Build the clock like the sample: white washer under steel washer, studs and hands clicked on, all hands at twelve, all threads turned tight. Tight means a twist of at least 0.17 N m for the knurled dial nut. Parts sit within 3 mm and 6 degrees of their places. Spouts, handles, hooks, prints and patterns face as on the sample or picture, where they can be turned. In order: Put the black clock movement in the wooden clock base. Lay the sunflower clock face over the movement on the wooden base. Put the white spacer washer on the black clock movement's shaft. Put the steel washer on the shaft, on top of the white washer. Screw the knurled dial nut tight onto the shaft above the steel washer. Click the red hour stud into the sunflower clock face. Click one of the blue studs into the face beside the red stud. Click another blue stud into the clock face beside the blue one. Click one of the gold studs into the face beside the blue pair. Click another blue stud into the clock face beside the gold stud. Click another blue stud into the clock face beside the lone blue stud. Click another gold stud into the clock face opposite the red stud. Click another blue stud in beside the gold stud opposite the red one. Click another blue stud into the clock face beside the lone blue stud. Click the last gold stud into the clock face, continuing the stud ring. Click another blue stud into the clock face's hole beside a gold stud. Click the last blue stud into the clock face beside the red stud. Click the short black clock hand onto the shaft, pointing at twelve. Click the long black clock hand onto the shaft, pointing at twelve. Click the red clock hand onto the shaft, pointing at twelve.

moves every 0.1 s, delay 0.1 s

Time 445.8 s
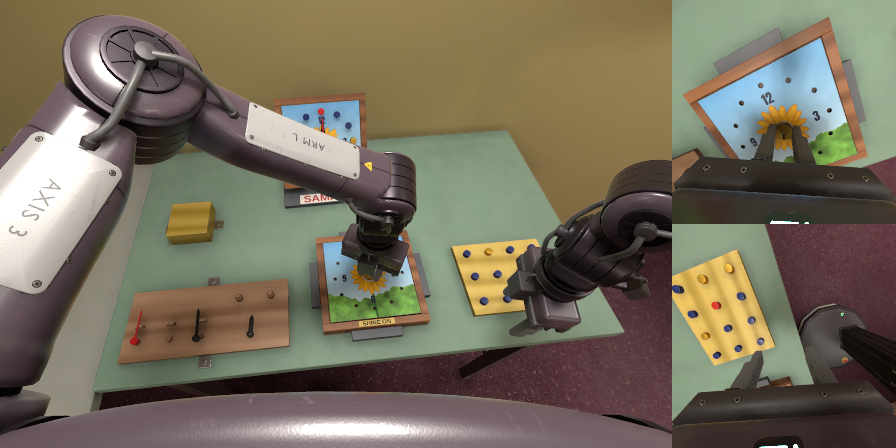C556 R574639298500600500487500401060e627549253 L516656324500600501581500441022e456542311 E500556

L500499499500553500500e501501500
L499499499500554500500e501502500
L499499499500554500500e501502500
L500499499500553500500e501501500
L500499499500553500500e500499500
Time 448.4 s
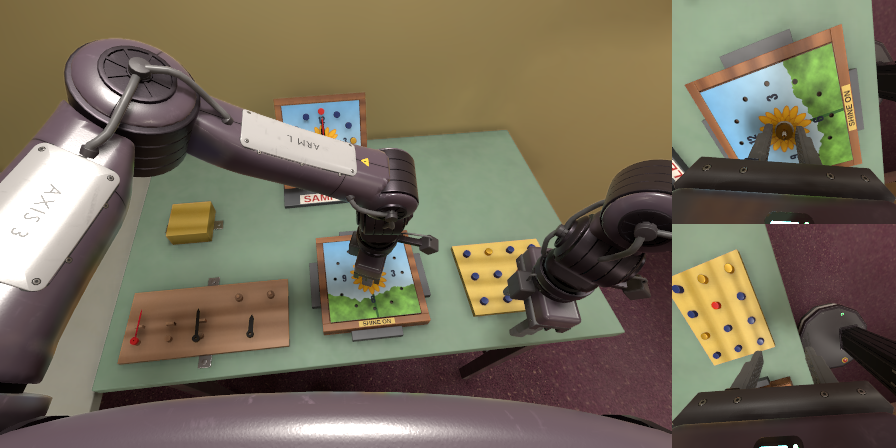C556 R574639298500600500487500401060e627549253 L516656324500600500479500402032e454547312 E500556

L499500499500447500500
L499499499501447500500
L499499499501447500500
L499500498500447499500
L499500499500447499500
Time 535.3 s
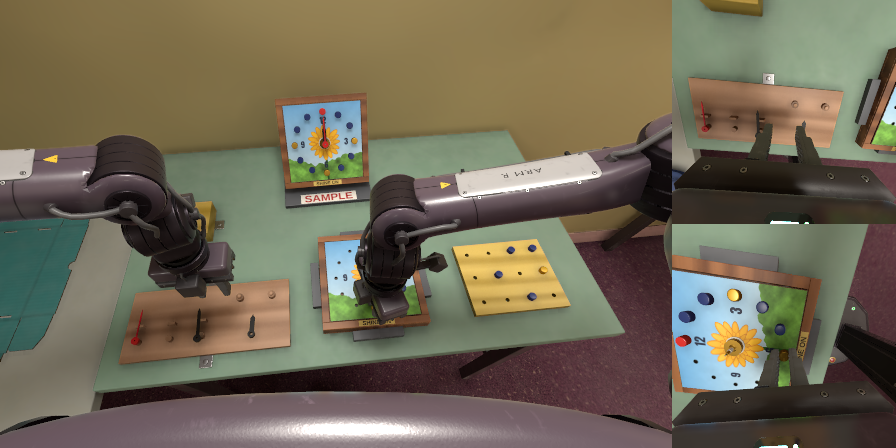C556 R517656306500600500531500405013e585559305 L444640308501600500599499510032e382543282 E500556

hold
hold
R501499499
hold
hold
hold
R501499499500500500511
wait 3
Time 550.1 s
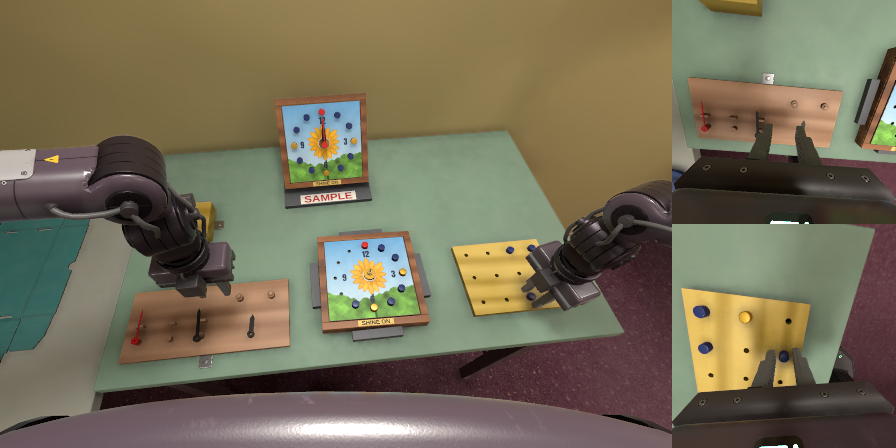C556 R599662314500600500530500405024e627553257 L444640309500600500599500510032e381543282 E500556

hold
R499499499500500500476
hold
hold
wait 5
R500488499
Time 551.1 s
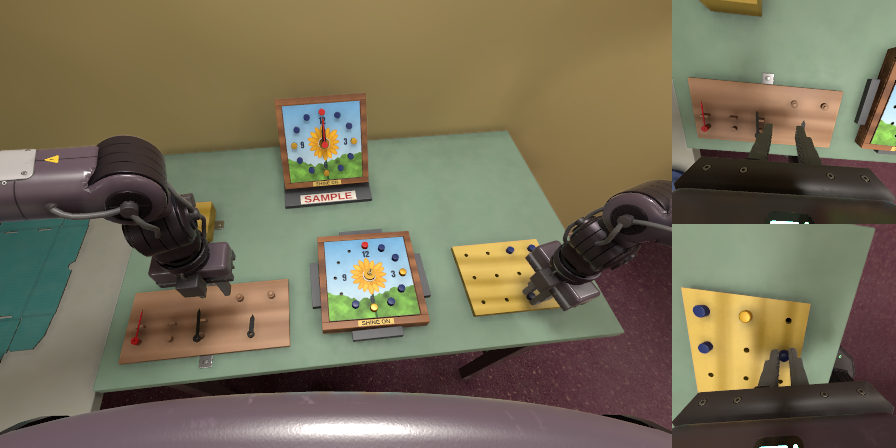C556 R598662314500600500530500405013e627553257 L444640309500600500599500510032e381543282 E500556

R499476499
R494467499
R486464498
R471473499e497492511 Le501499501
R457486500
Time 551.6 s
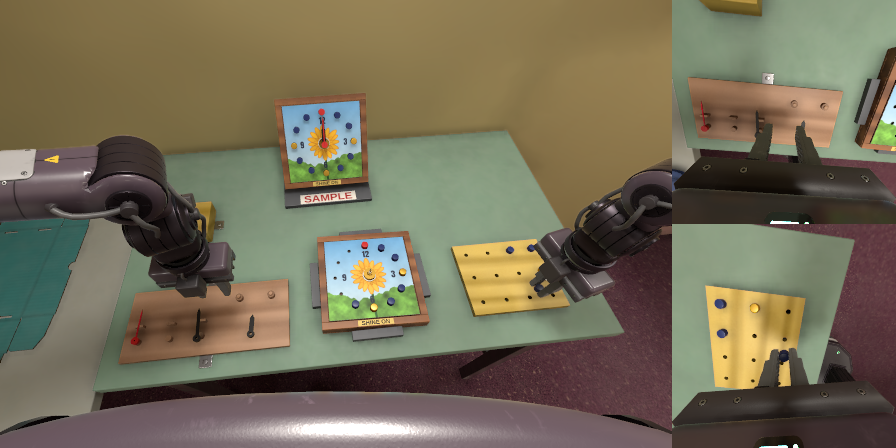C556 R594647314500600501530501405013e627550255 L444640309500600500599500510032e381543282 E500556

R450494500
R448498499
R448499499
R448499499e478497542
R448499499e474497543
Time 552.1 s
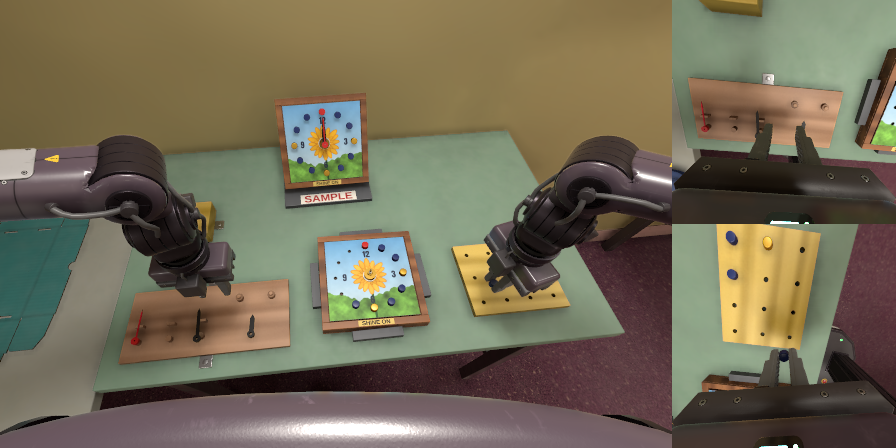C556 R570645314500600500530500405013e622548270 L444640308500600500599500510032e382543282 E500556

R448498499e472498541
R449498499e467499540
R449499499e464501538
R449499499e461503535
R449499498e459503532
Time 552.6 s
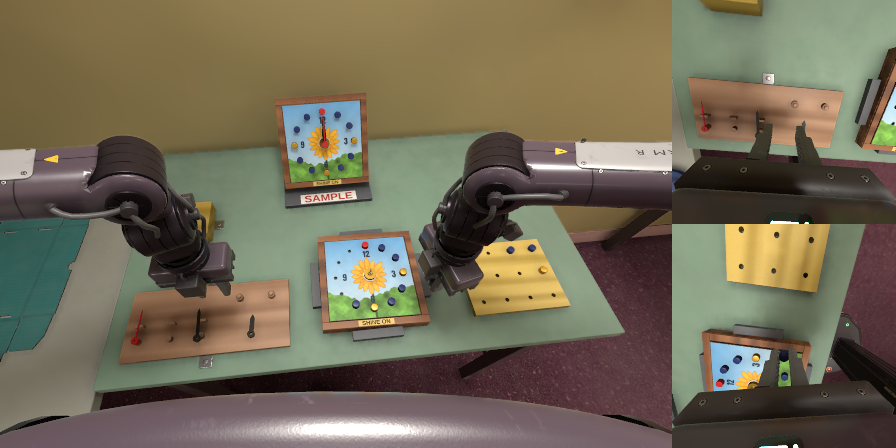C556 R541645314500600500530500405013e605547293 L444640308500600500599500510032e382543282 E500556

R449498499e455503529
R449498499e451496526
R451500499e451493521 Le501503501
R454503499e453499516
R464511499
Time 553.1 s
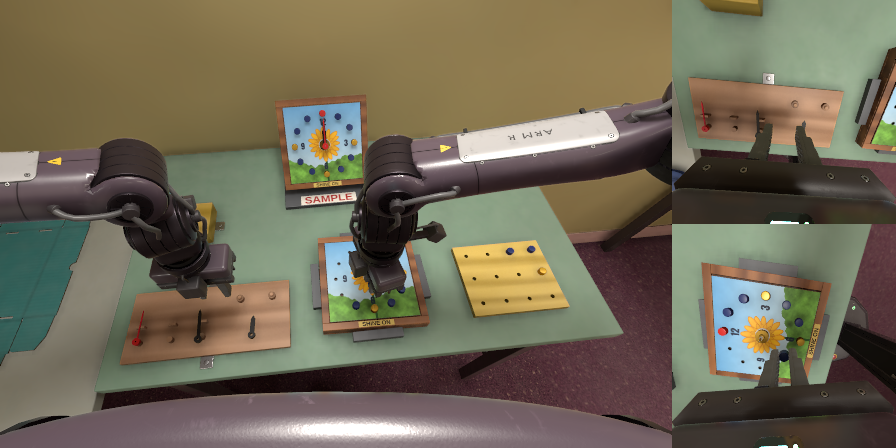C556 R513645314500600500530500405013e580547308 L444641308500600500599500510032e382543282 E500556

R476518500
R490520499
R498517499
R501510499
hold
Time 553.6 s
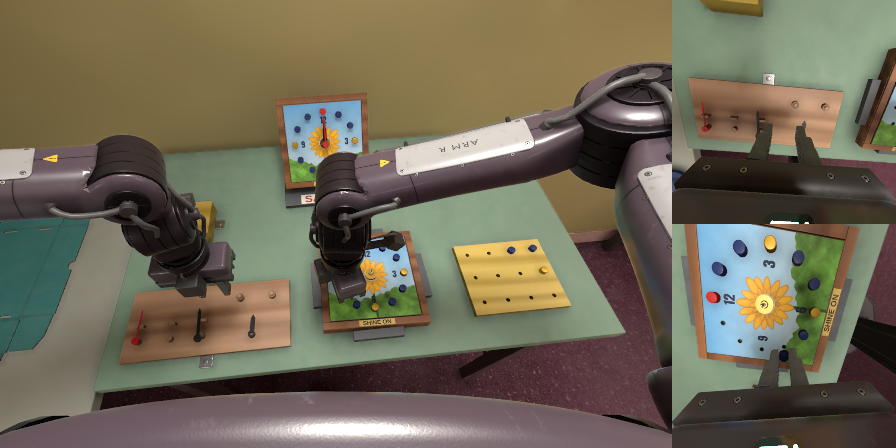C556 R501654314500600500530500405013e567553311 L445640308500600500599499510032e382543282 E500556

hold
hold
hold
R502499499
R503499500
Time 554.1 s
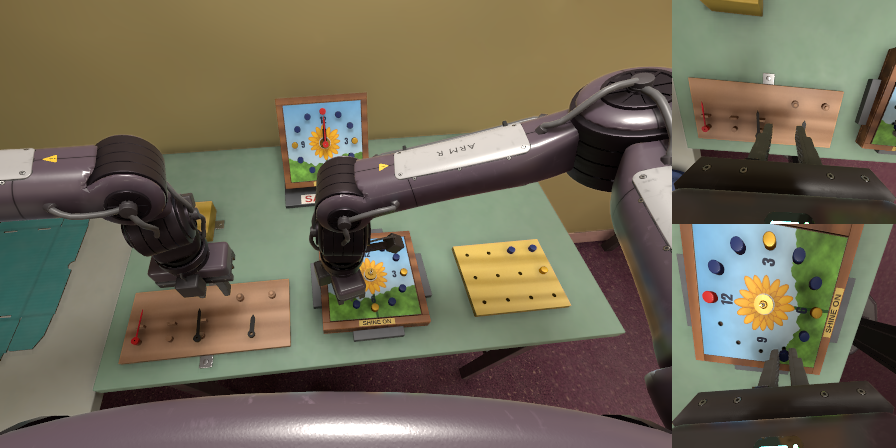C556 R501654314500600500530500405013e568553311 L445640308501600500599499510032e382543282 E500556

hold
hold
hold
R501502499
R501504498
R501505498
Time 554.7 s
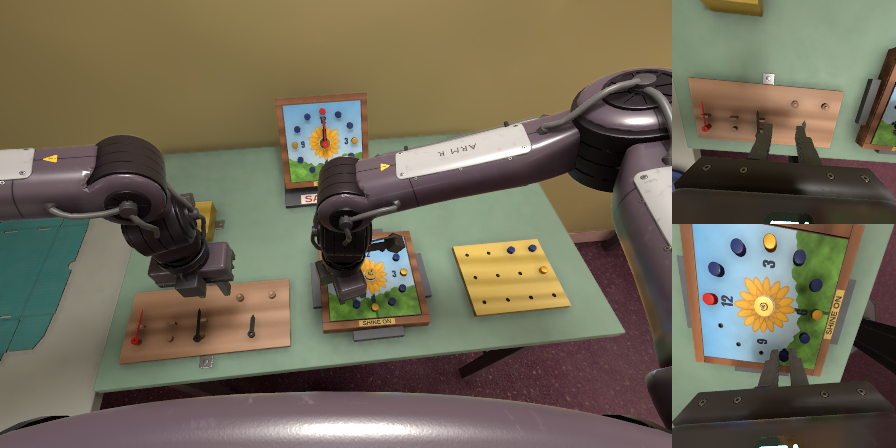C556 R501655314500600500530500405013e568553311 L445640308501600500599499510032e382543282 E500556

R501504499
R501504499
R501504499
R501505499
hold
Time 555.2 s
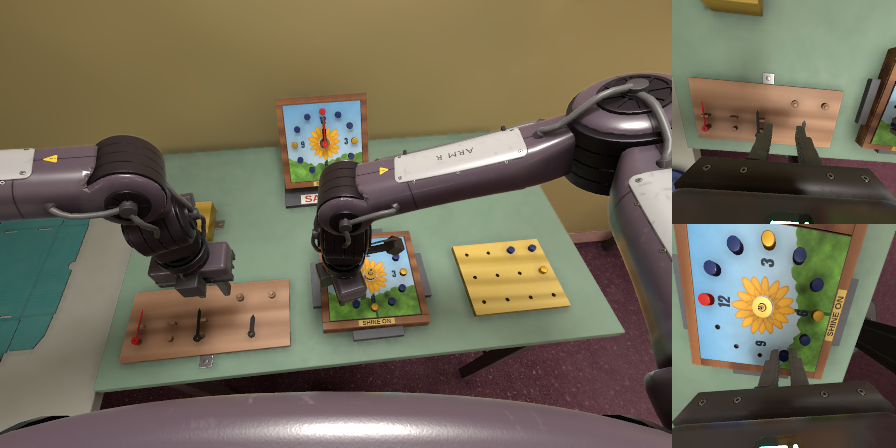C556 R502657314500600500530500405013e567554312 L444640308501600500599499510032e382543282 E500556

hold
hold
R501505499
R501509499
R501512499
R501514499
